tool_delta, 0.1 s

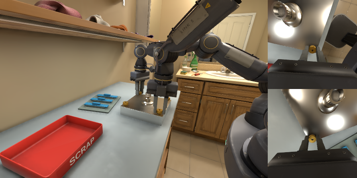R 40 240 671, 0 100 0, -70 0 -71, 25. L 113 240 457, 0 100 1, 96 0 -28, 25. Base. Camera 301, 1 31 95, 100 -3 0

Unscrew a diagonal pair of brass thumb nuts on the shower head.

R500500500500499498515 L499500500500500498515 B500500500
